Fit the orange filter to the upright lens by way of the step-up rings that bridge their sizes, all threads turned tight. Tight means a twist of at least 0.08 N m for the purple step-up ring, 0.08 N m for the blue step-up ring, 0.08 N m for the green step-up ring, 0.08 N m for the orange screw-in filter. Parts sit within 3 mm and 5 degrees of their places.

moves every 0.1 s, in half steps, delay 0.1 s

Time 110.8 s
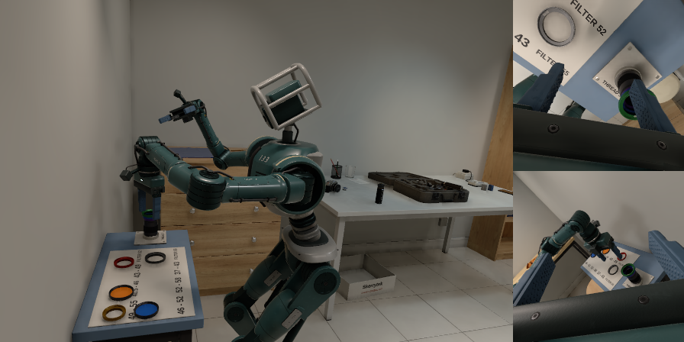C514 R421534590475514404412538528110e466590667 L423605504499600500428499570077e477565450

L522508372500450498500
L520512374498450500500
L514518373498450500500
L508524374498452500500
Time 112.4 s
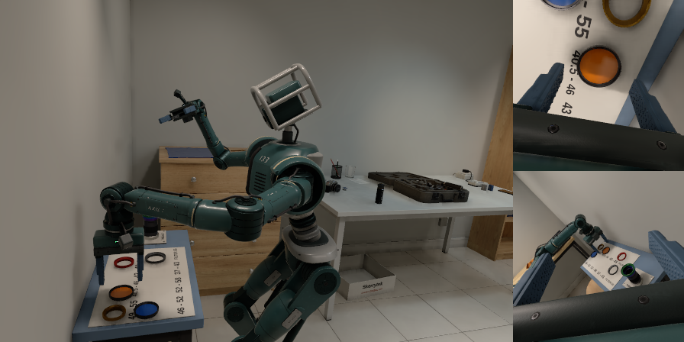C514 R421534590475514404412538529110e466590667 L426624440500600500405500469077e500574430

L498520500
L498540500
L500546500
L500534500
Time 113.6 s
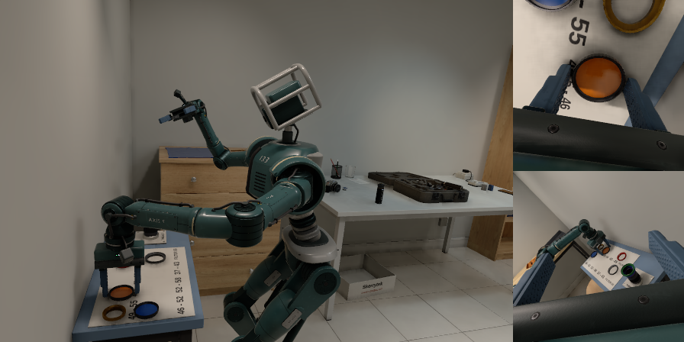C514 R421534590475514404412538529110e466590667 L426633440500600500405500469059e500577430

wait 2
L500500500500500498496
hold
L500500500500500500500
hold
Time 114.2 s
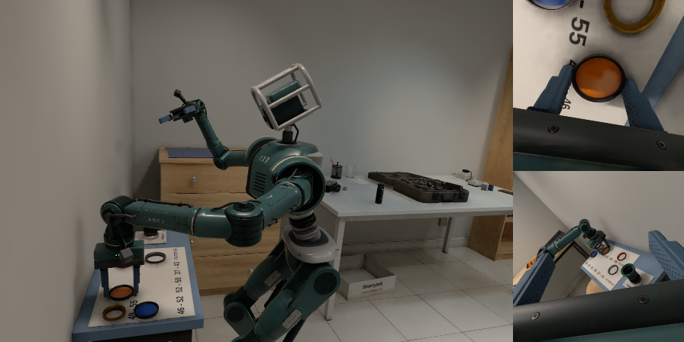C514 R421534590475514404412538529110e466590667 L426633440500600500405500469058e500577430

hold
hold
hold
L500482500500496500500
L502460502500486500500
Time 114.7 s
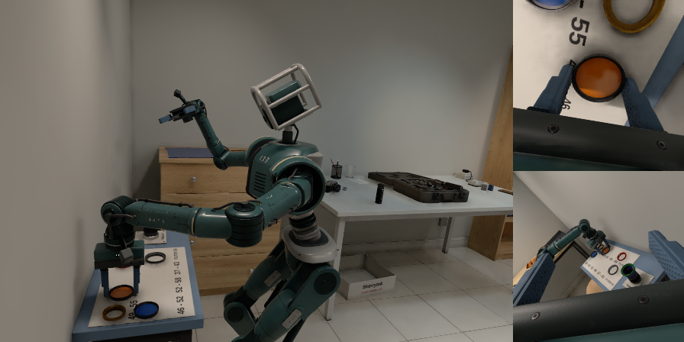C514 R421534590475514404412538529110e466590667 L426632440500600500405500468058e500577430

L508428513498458500500e504472497
L517408526498432500500e507464495
L519400553498410500500e502460500
L518414577500400500500
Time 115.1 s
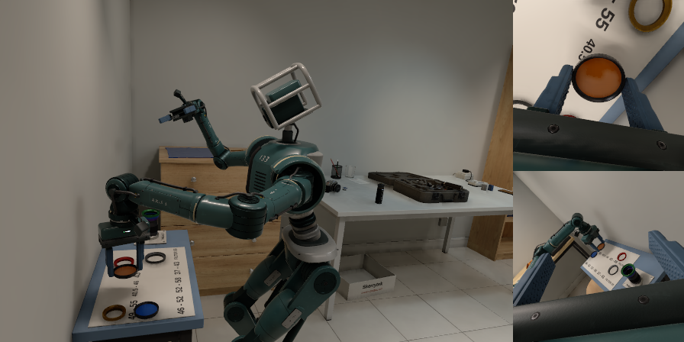C514 R421534590475514404412538529110e466590667 L428619443500600500418499443058e501572429

L510436596500398498500
L500450609500398500500
L493466618500396500500e451466534
L489474622500394500500e448456542
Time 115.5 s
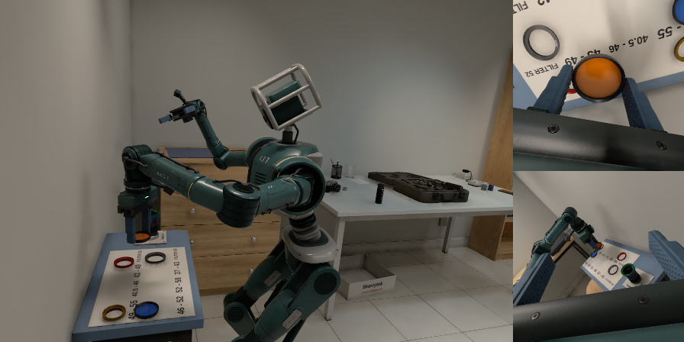C514 R421534590475514404412538529110e466590667 L430603465500600500485499401058e496567432

L485482621500394500500
L480488624500392500500
L476494624500394502500
L474498624500394502500
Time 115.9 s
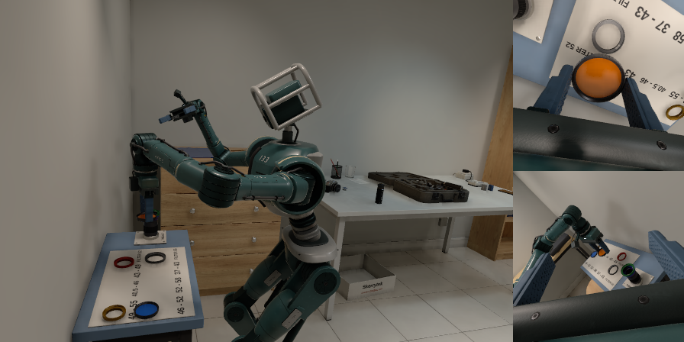C514 R421534590475514404412538529110e466590667 L426600491501600500558499418058e484560443

L474504622500392502500e441482581
L473510616500392502500e449484582
L475518600500394502500e458494575
L480526578500398502500e468502562
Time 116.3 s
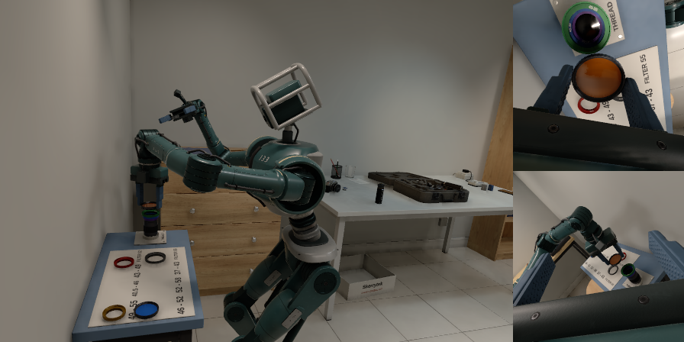C514 R421534590475514404412538529110e466590667 L420601516500600499598500482058e472557460

L488530547500416502500e481506538
L495528520500438500500e492508515
L498518504502466500500
hold
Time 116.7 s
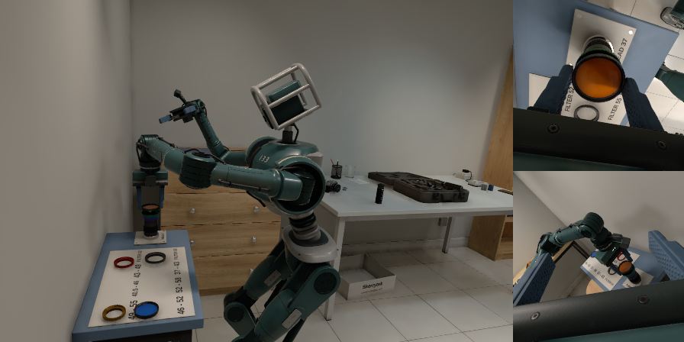C514 R421534590475514404412538529110e466590667 L418606525500600499594500533058e467558469

L500500498500498502500
hold
hold
L500502500
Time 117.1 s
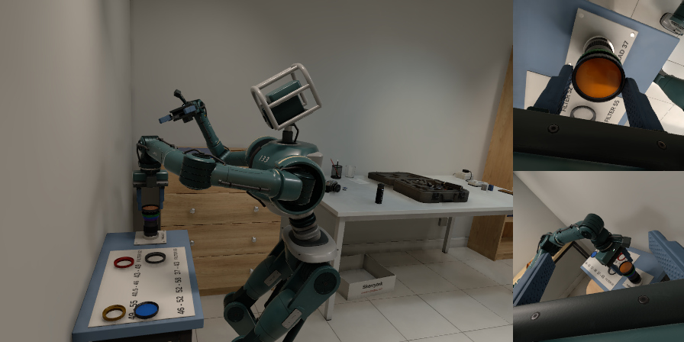C514 R421534590475514404412538529110e466590667 L418607525500600500592500538058e467558468

L500506500
L500512500500500498500
L500514500
L500512500
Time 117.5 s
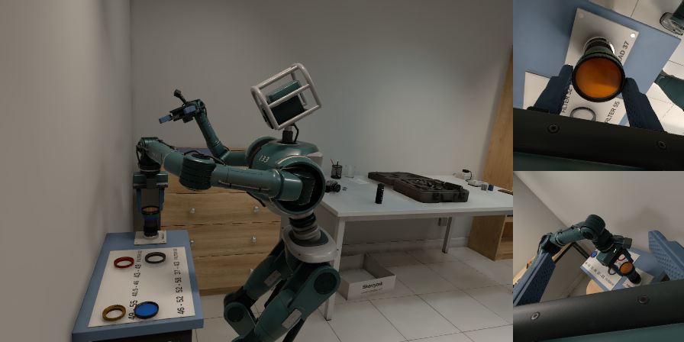C514 R421534590475514404412538529110e466590667 L418609525501600500592500538058e467559468

L500508500
L500506500500502500500
L500506500500514500500
L500504500500532500500
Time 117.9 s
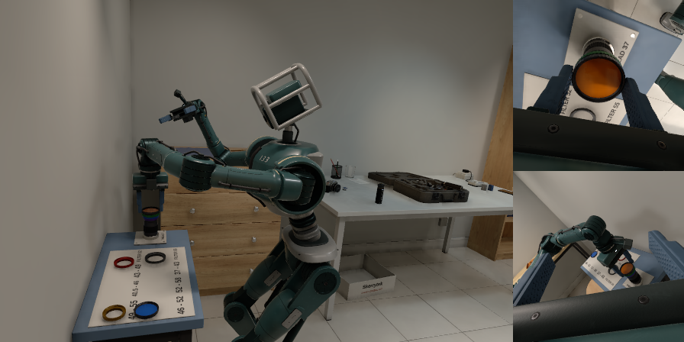C514 R421534590475514404412538529110e466590667 L418609525500600500593500537058e467559468

L500504500500558500500
L500504500502582498500
L500504500502596498500
L500504500500600500500
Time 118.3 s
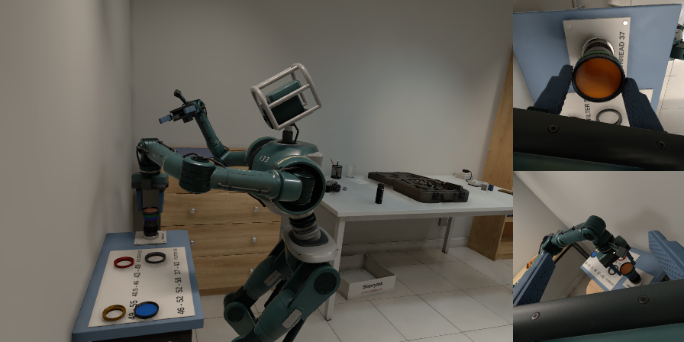C514 R421534590475514404412538529110e466590667 L418609525500600500600500501058e467561468

L500504500500600500500
L500502500500598498500
L500504500500598498500
L500504500500598498500
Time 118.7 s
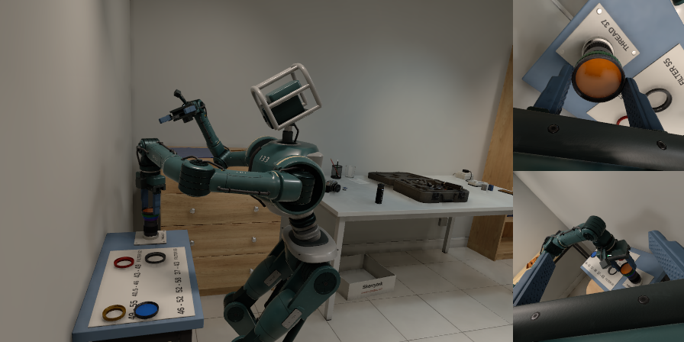C514 R421534590475514404412538529110e466590667 L418609525500600500570500429058e466563468

L500502500502600498500
L500502500500600498500
L500504500500600500500
L500502500500596500500
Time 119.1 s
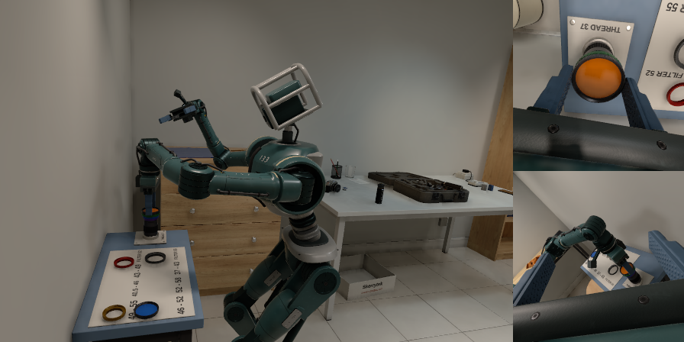C514 R421534590475514404412538529110e466590667 L418609525500600500515500401058e466565468

L500502500500598498500
L500502500500598498500
L500502500502598498500
L500502500502598500500
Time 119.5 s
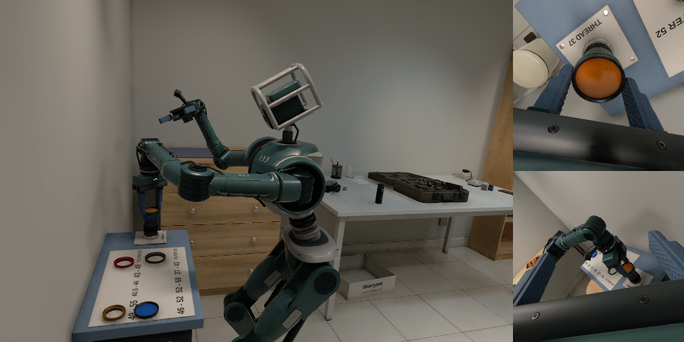C514 R421534590475514404412538529110e466590667 L418609525500600500441500420058e466566469

L500502500500598500500
L500502500500598498500
L500502500500582498500
L500502500502558498500
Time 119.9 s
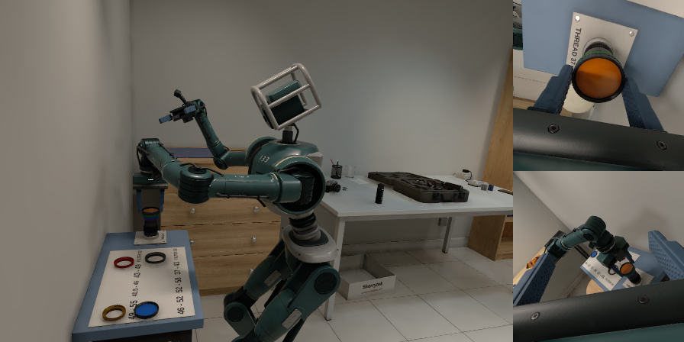C514 R421534590475514404412538529110e466590667 L418609525500600499405500470058e466567469

L500500500500476500500
hold
hold
hold
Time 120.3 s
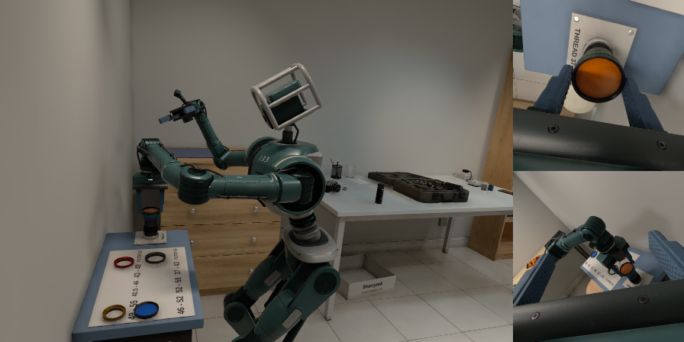C514 R421534590475514404412538529110e466590667 L418610525500600499404500473058e466568469

hold
L500500500500508500500
L500502500500522500500
L500502500500544498500
L500502500500572498500
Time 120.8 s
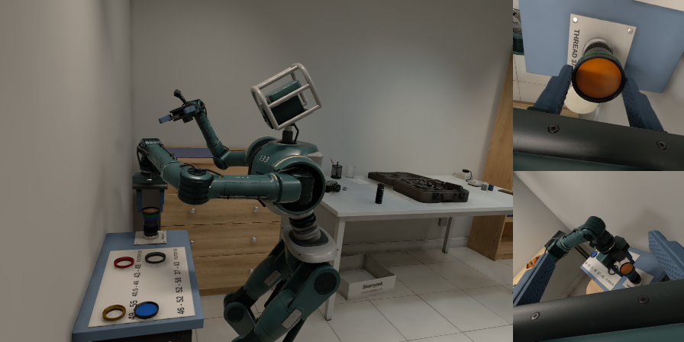C514 R421534590475514404412538529110e466590667 L418610525499600499402499480058e466568469

L500502500500590498500
L500502500500596498500
L500502500500598498500
L500502500500598498500
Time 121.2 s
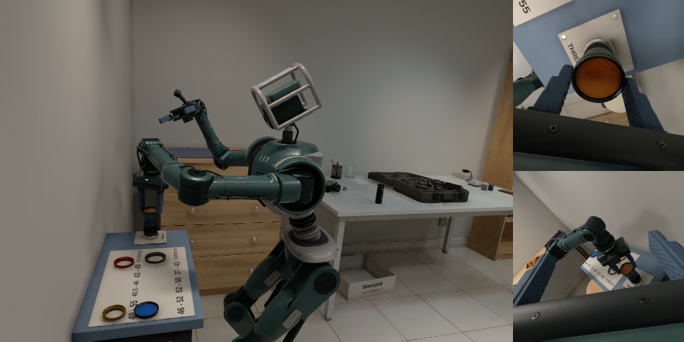C514 R421534590475514404412538529110e466590667 L418610525499600499405500530058e466569469

L500502500500598498500
L500502500500598498500
L500504500500598498500
L500502500498598498500
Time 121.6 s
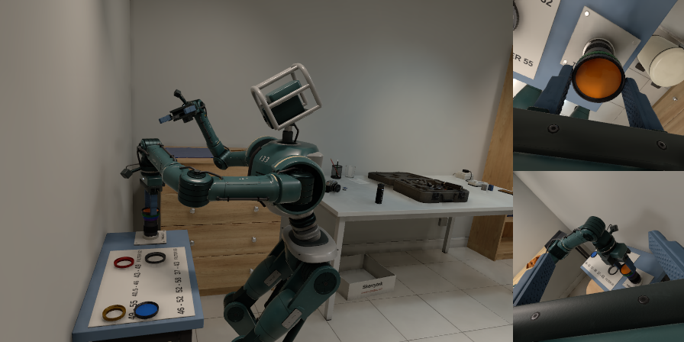C514 R421534590475514404412538529110e466590667 L418610525499600500455500589058e466570469

L500502500498598498500
L500504500500598498500
L500502498500598500500
L500502498500598500500
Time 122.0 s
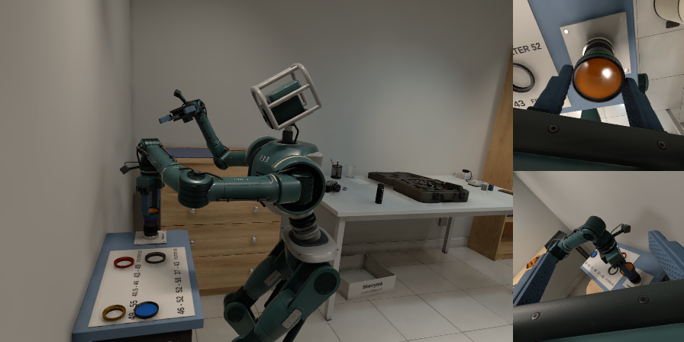C514 R421534590475514404412538529110e466590667 L418610525500600500524500597058e465571469

L500502500500572500500
L500502500498534500500
hold
hold
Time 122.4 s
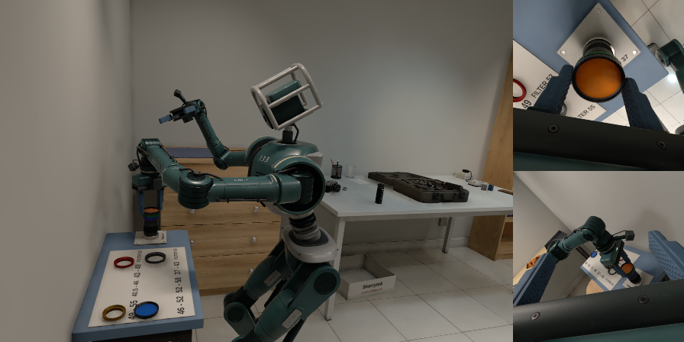C514 R421534590475514404412538529110e466590667 L418610525500600500567500574058e465571469

L500502500500490500510
L500502500500474500509
L500502500500440500500
L500500500498406502500e500496500
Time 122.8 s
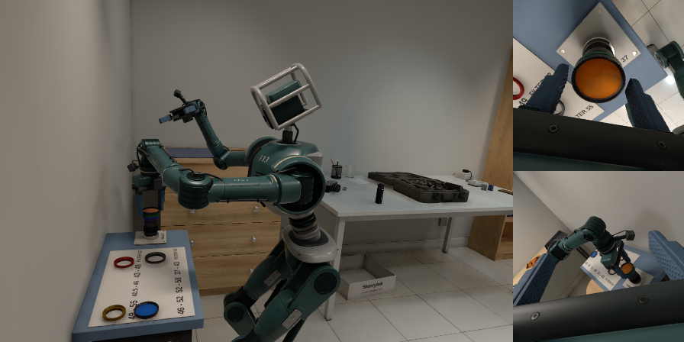C514 R421534590475514404412538529110e466590667 L418610525500600500565500576068e465571469

L500498500498390502500
L500498500500388502500
L500500500500388500500e502500500
L500500500500386500500
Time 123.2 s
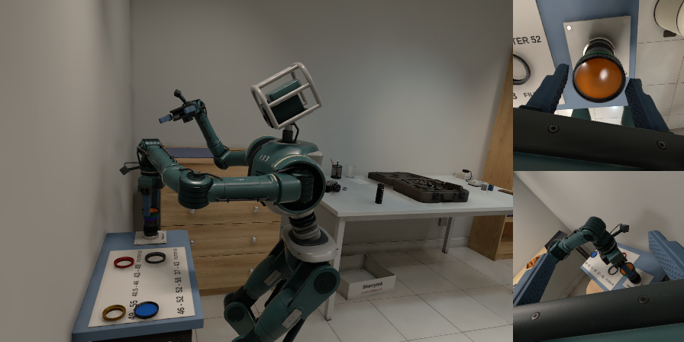C514 R421534590475514404412538529110e467590667 L418610525500600499504501600067e465571469

L500498500500386502500
L500500500500386502500
L500500500500386500500e498500500
L500500500500386500500
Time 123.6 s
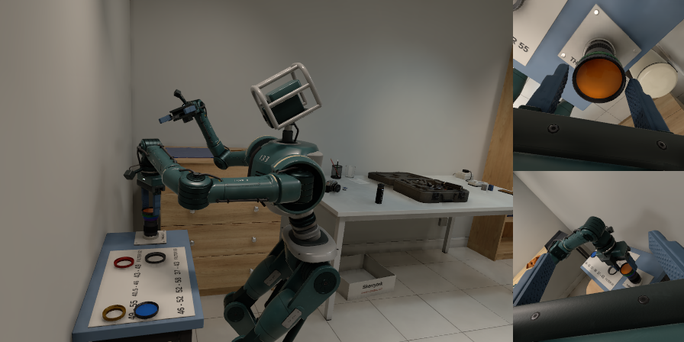C514 R421534590475514404412538529110e467590667 L418610525499600500423500564067e465572469

L500498500498386500500
L500500500498386500500e502488500
L500500500500386502500e500476498
L500498500500388502500
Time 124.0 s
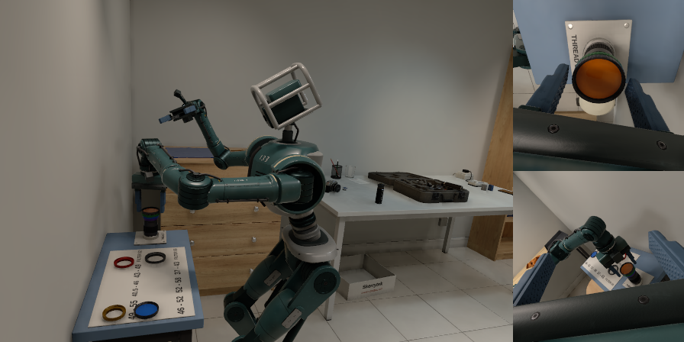C514 R421534590475514404412538529110e467590667 L418610525500600499401500486067e465571469

L500500500500386500500
L500500500500386500500e500496500
L500500500500388502500
L500498500500386502500
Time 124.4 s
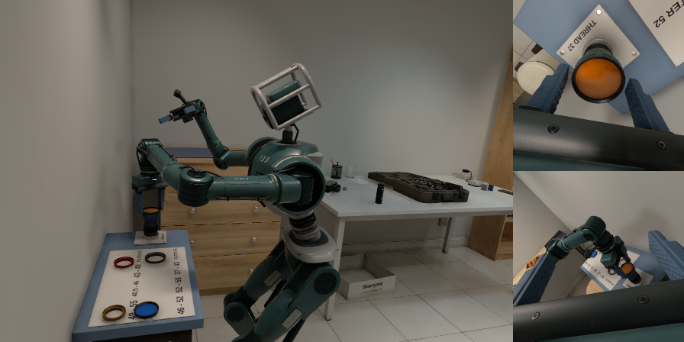C514 R421534590475514404412538529110e466590667 L418610525500600500442500418067e466569469

L500500500500386500500
L500500500500386500500e500496500
L500500500498388502500
L500498498498386502500
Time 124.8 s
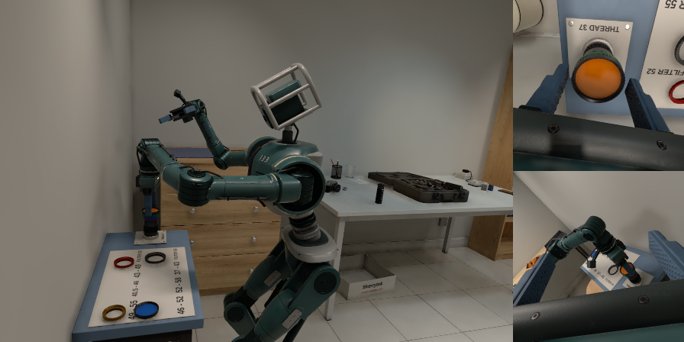C514 R421534590475514404412538529110e466590667 L418610525500600500521500402067e466569469

L500500500500386500500
L500500500500388500500e500500500
L500500500500388502500
L500500500500386502500
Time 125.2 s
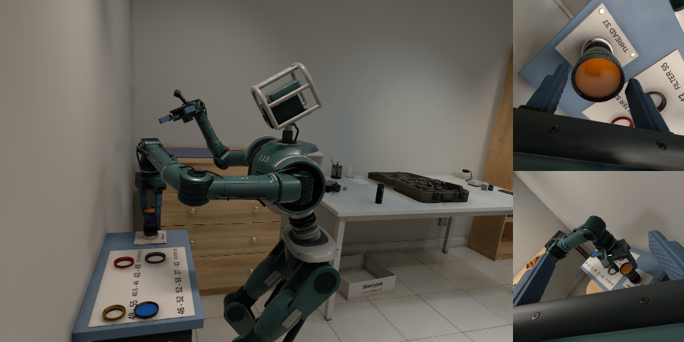C514 R421534590475514404412538529110e467590667 L418609525500600499586499449067e466569469

L500500500500386502500e500498500
L500500500500394500500
L500498500500432500500
hold
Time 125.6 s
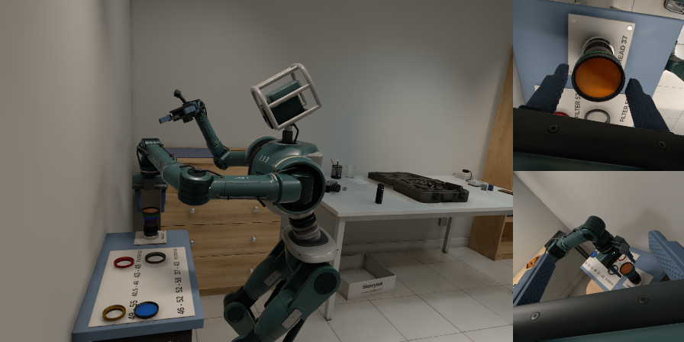C514 R421534590475514404412538529110e466590667 L418609525500600499596500526067e466569469

L500500500
hold
L500502500500502500488
L500500500500512500500
L500500500500528500500
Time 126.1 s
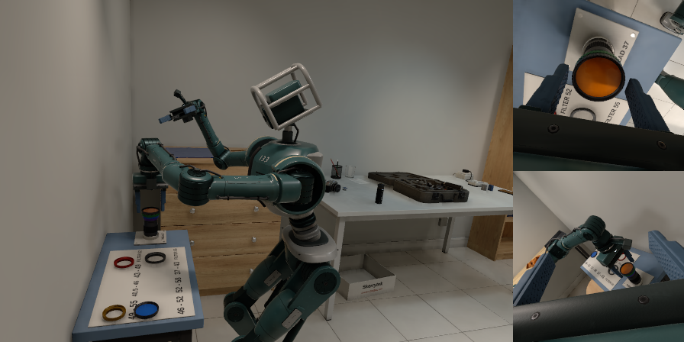C514 R421534590475514404412538529110e466590667 L418609525500600500593500537067e466569469

L500500500500562500500
L500500500500594500500
L500500500500610500500e500494500
L500500500500612498500
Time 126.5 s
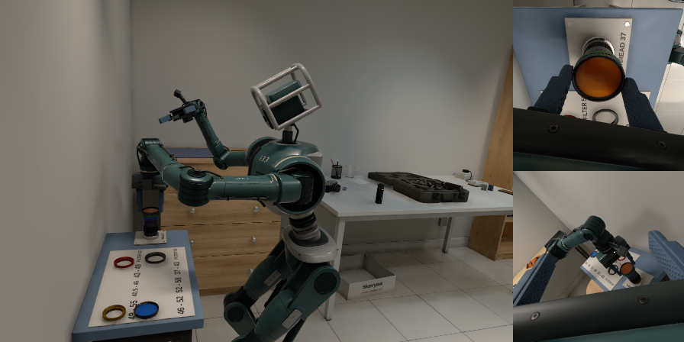C514 R421534590475514404412538529110e466590667 L418609525500600500600500496058e466569469

L500500500500612498500
L502500500500612498500
L502500500500612498500e500498500
L502500500500614498500
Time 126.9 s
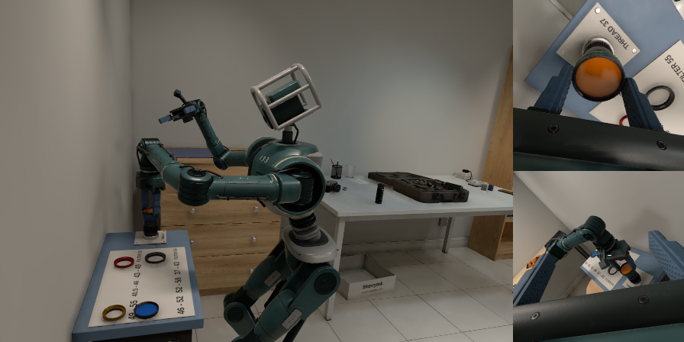C514 R421534590475514404412538529110e466590667 L418609525500600499573500432058e466569469

L502500500500614498500
L502500500500614498500
L502500498500614498500e500496500
L502500498500614498500
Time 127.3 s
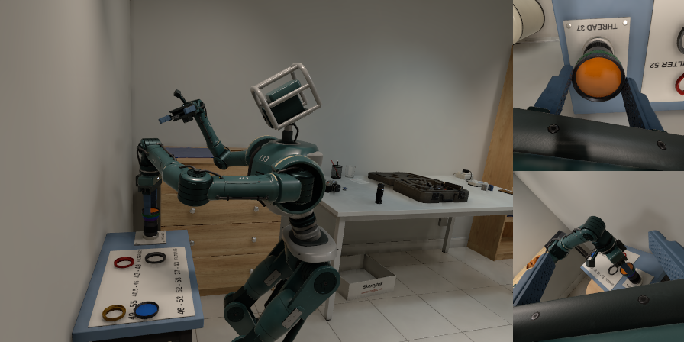C514 R421534590475514404412538529110e467590667 L418609525499600500490500400058e466569469

L502498498500612498500
L502498498500614498500
L502498498500614498500e500496500
L502500498498612498500
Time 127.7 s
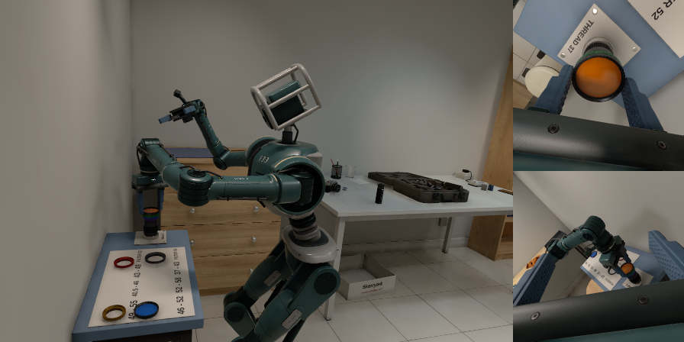C514 R421534590475514404412538529110e466590667 L418609525500600500420500440058e466569469

L500500498500612500500
L500500498500612498500
L500500498500614498500e500496500
L500498498500612498500
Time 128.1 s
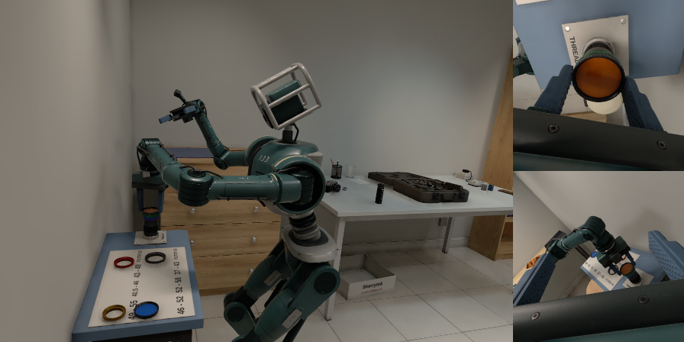C514 R421534590475514404412538529110e466590667 L418609525500600500402500517058e466569469

L500498498500614500500
L500500498500614500500
L500500498500612498500
L500498498500612498500e498494504
